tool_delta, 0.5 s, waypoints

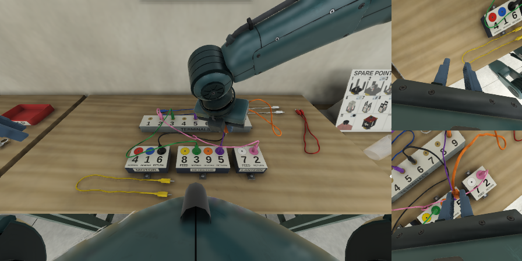R 89 266 274, 33 88 35, 88 -15 -45, 14. L -419 221 212, 22 94 25, 75 0 -66, 30. Base. Head 0 46. Camera 432, 0 72 70, 100 0 0

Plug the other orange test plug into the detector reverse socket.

R447460524509531517486 L500500500 B500500500 E501500
